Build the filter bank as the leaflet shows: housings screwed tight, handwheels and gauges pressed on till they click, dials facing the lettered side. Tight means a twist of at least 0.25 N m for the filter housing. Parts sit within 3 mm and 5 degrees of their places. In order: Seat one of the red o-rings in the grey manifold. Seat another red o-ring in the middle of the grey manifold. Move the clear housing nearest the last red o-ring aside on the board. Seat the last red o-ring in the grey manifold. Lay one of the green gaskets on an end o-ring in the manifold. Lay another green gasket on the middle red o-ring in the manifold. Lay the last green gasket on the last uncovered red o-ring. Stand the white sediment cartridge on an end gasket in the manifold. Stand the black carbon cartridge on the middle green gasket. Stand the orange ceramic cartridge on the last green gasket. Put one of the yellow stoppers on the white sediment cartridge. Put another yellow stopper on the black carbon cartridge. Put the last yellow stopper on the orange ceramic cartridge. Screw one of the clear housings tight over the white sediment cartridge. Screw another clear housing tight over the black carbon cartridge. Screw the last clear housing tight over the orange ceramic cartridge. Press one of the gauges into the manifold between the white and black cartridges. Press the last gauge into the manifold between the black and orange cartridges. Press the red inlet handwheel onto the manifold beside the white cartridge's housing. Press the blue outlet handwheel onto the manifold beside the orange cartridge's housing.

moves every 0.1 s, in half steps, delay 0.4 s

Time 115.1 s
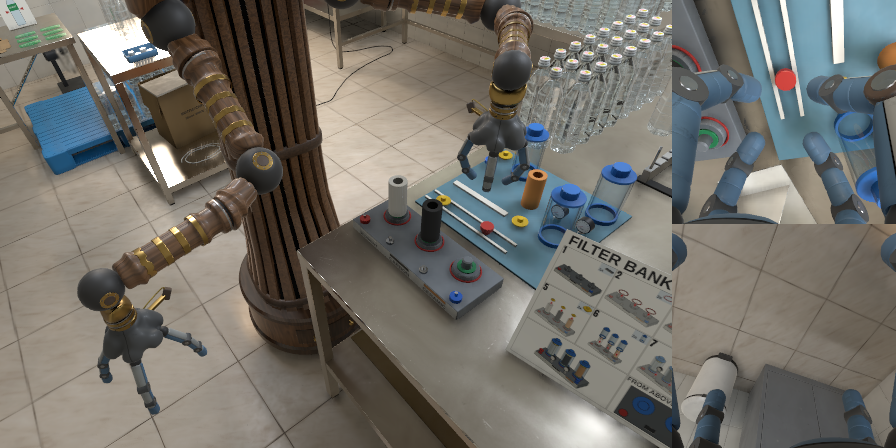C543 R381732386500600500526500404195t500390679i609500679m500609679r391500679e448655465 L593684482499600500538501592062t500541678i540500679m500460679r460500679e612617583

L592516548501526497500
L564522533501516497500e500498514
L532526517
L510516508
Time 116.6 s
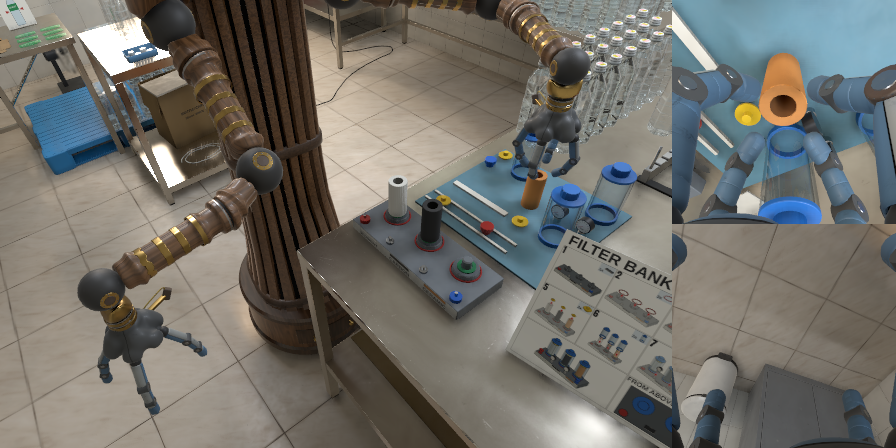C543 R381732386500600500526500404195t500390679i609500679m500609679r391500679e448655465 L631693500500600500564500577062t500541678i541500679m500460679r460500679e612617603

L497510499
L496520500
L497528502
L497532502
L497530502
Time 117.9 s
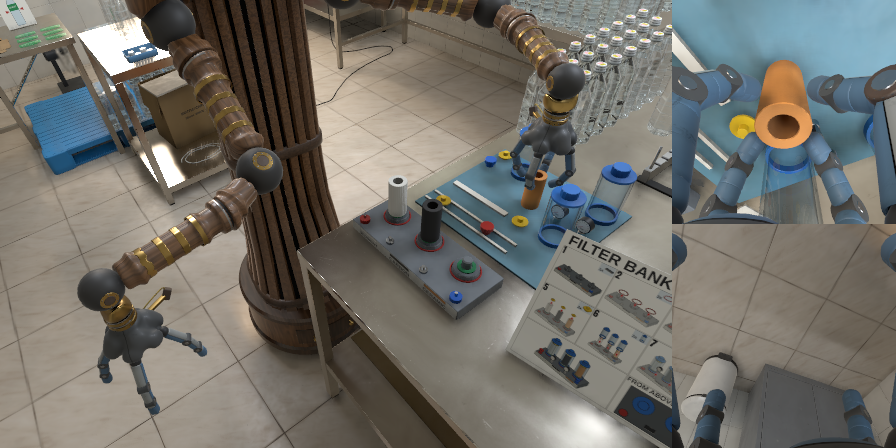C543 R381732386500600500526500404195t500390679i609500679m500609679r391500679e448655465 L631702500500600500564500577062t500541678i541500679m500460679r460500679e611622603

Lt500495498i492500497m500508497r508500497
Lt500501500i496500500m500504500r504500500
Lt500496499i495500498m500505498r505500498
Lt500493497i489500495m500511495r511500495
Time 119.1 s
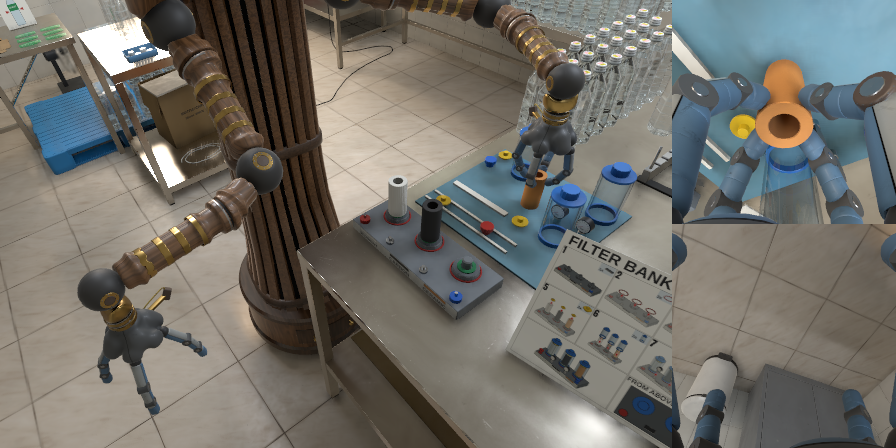C543 R381732386500600500526500404195t500390679i609500679m500609679r391500679e448655465 L631702500500600500564500577041t500531677i531501677m501470678r470500677e611622603

L422468422
L416478416
L415480414e492498406
L415484414e487496402
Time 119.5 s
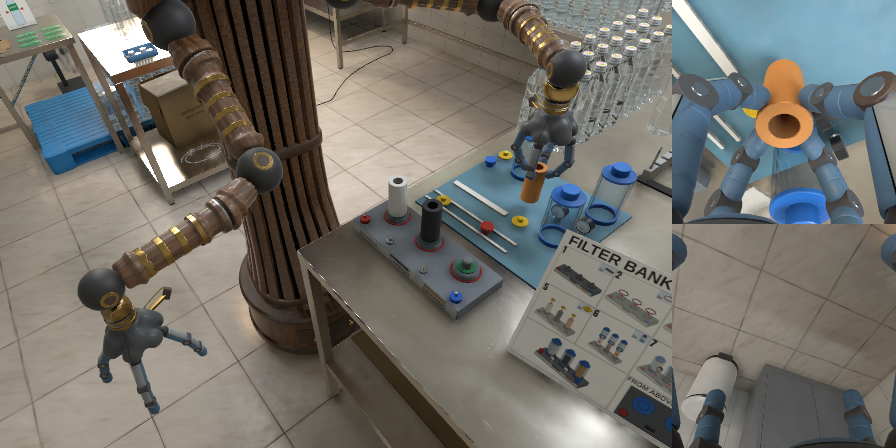C543 R381732386500600500526500404195t500390679i609500679m500609679r391500679e448655465 L626691495500600500564500577041t500531677i531501677m501470678r470500677e612616599

L415484414e483494402
L413482415e477494396
L415480414e472496399
L414482413e466494398
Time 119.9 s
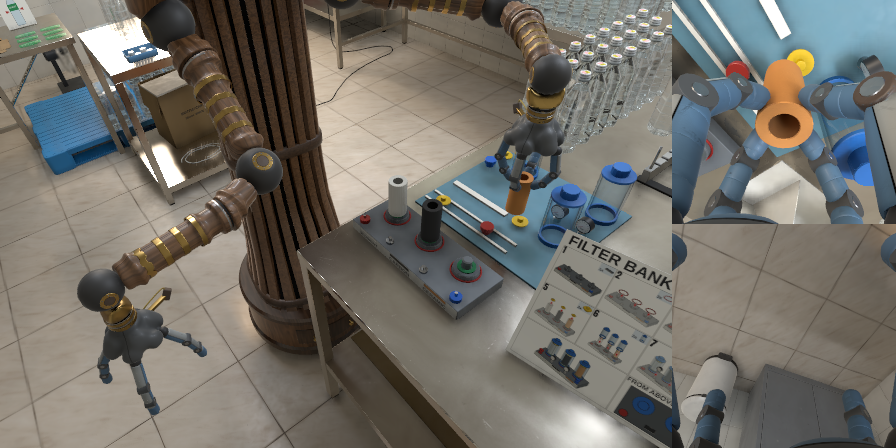C543 R381732386500600500526500404195t500390679i609500679m500609679r391500679e448655465 L609686476500600500564500577041t500531677i531501677m501470678r470500677e612615581

L415484414e461492397
L418484419e456494400
L426488428e455496410
L447502451
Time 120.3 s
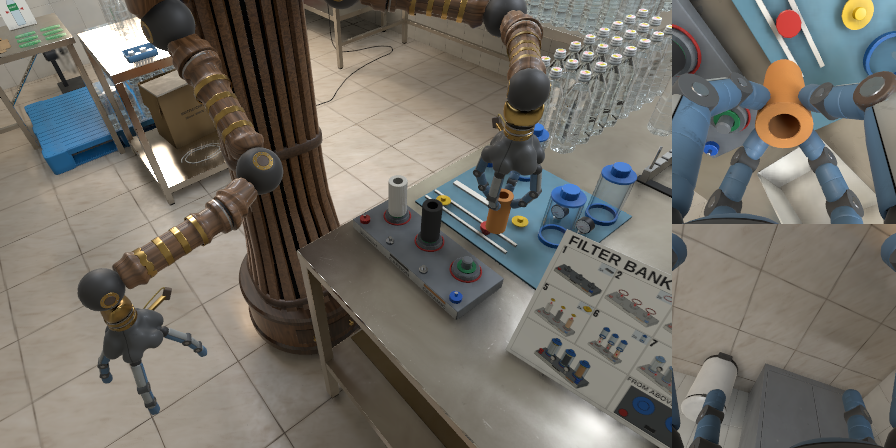C543 R381732386500600500526500404195t500390679i609500679m500609679r391500679e448655465 L591683457500600501564500577041t500531677i531501677m501470678r470500677e608613560

L471514473m498516493
L490512492
L498502501
hold
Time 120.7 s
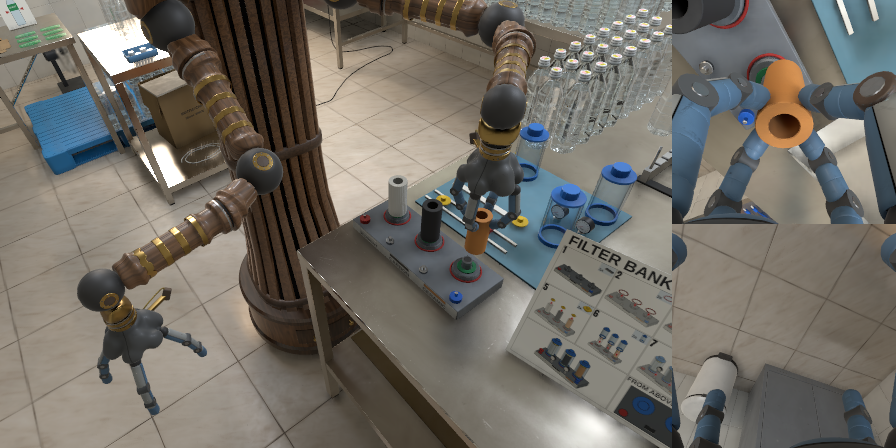C543 R380732386500600500526500404195t500390679i609500679m500609679r391500679e448655465 L573680438500600501564499577041t500531677i531501677m501470678r470500677e599611539

hold
hold
hold
hold
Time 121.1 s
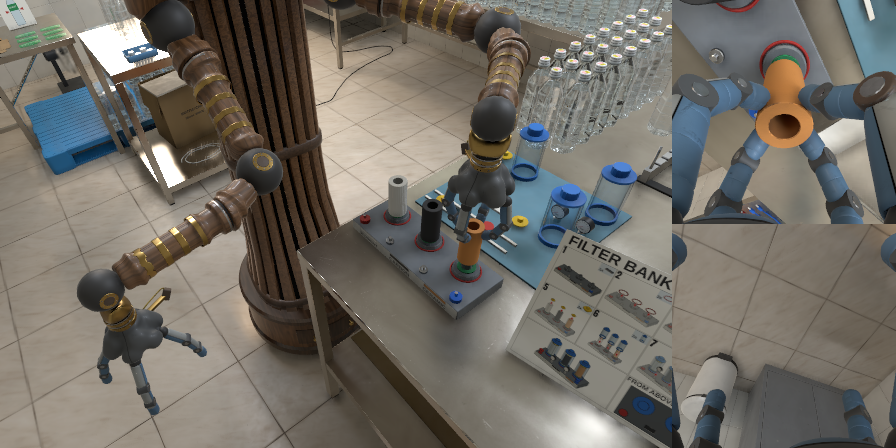C543 R380732386500600500526500404195t500390679i609500679m500609679r391500679e448655465 L570683434500600500564500577041t500531677i531500677m500470678r470500677e597612536

L498498504
hold
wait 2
L501498502
L501502502
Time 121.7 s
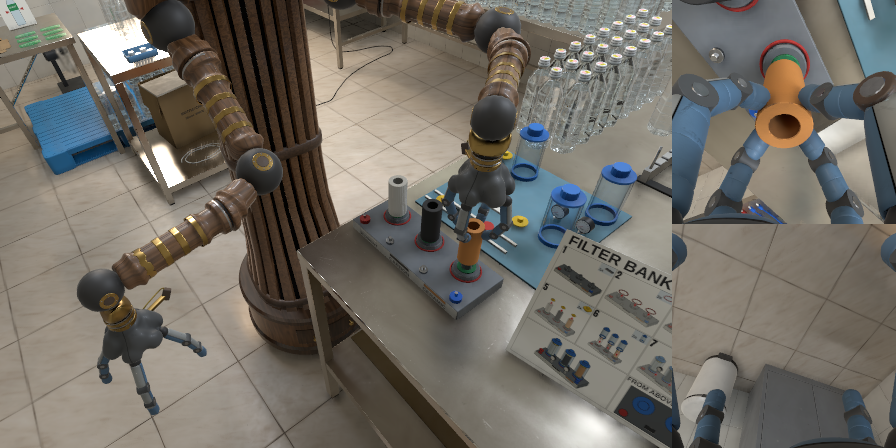C543 R380732386500600500526500404195t500390679i609500679m500609679r391500679e448655465 L570683434500600500564500577041t500531677i531500677m500470678r470500677e597613536

L499514503
L498522501
L498526501
L498524504
L498514504
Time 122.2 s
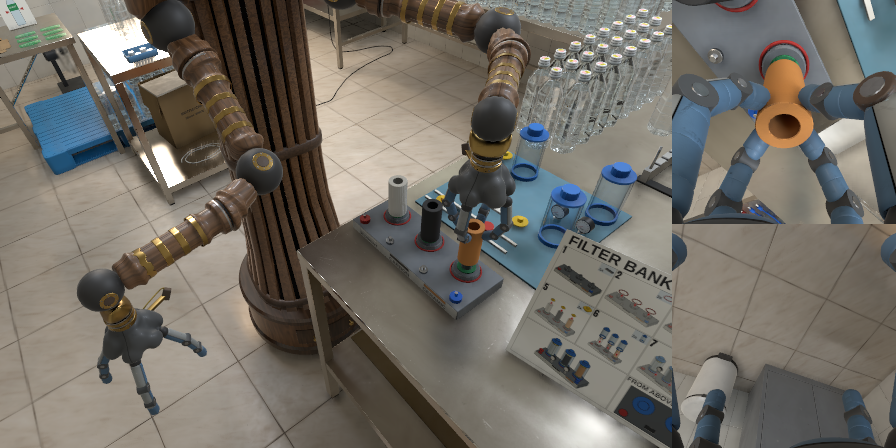C543 R380732386500600500526500404195t500390679i609500679m500609679r391500679e448655465 L570684434500600500564500577041t500531677i531500677m500470678r470500677e597613536

L499502503499500498500i484499493m500516492
hold
hold
L498498501t500492497i488499495m499512495r513500495
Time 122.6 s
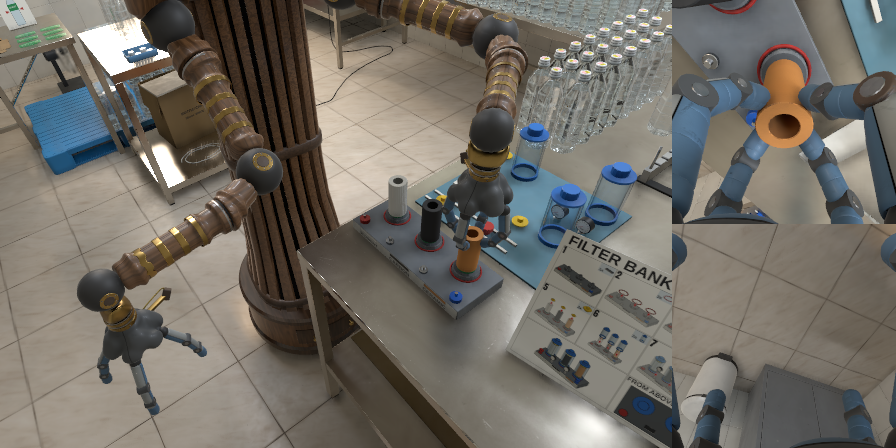C543 R380732386500600500526500404195t500390679i609500679m500609679r391500679e448655465 L570690434500600500564500577041t500531677i531500677m500470678r470500677e596616536

Lt500497499i496500498m500504498r504500498
L498498501500498500500t500501500i501500500m500499500r499500500
L498496501t500501500i501500500m500499500r499500500
L498480501500500500500t500502500i502500500m500499500r498500500e497486492
L499460506500502500500t500502500i502500500m500498500r498500500e501476494
L504444514t500506500i505500500m500493500r494500500e508472505
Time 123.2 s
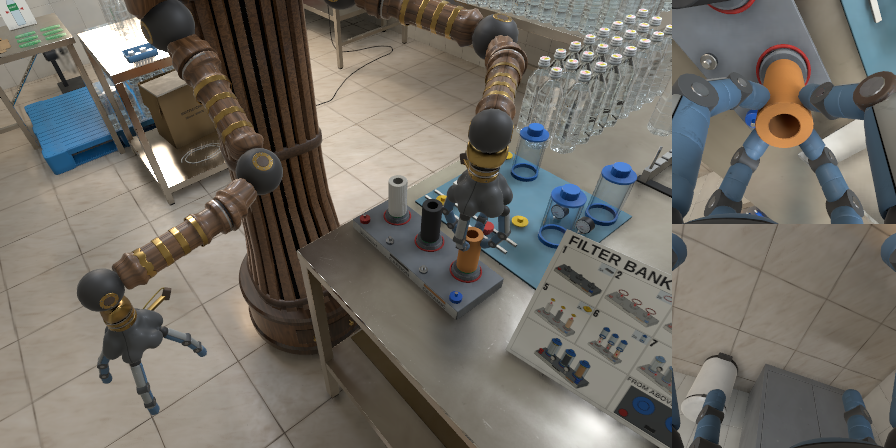C543 R380732386500600500526500404195t500390679i609500679m500609679r391500679e448655465 L570690434500600500564500577043t500531678i531500678m501469678r469500678e596617536

L511440529i506500500m500493500r493500500
L529454560500498500500t500505501i505500501m500494501r494500501
L542474592498498501500i504500501
L552486612498496501500m499498501e545502601
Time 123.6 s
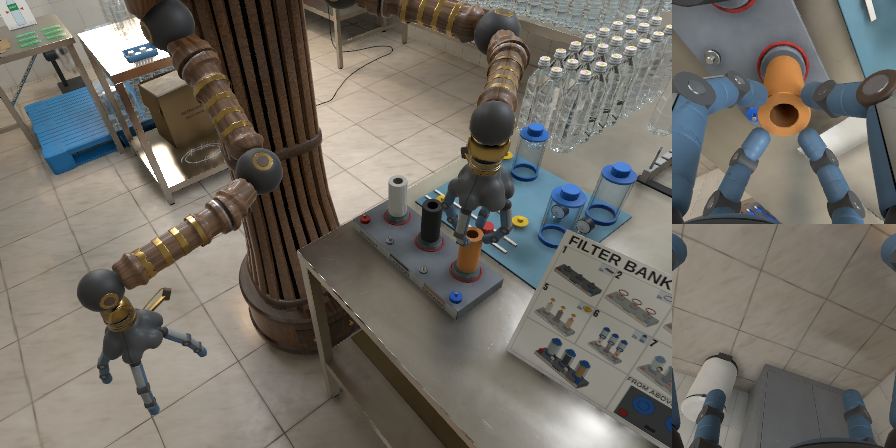C543 R380732386500600500526500404195t500390679i609500679m500609679r391500679e448655465 L570683435500600500564500577050t500535678i535500678m501466678r466500678e597612537

L554492615r499500500e541502609
L554494615500496500500e533504607
L551494614m500499500e527504613
L551494614501496502500e520504613
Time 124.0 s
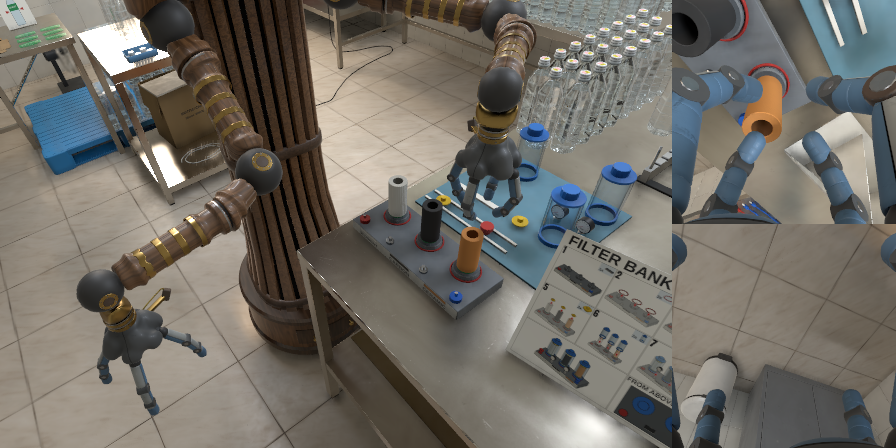C543 R380732386500600500526500404195t500390679i609500679m500609679r391500679e448655465 L577676450501600498563501578060t500540679i540500679m501461679r460500679e604611549

L551494614501496502500e511508611
L552494616500496500500e505504616
L554494615e499500617
L551494614500496500500e491502612
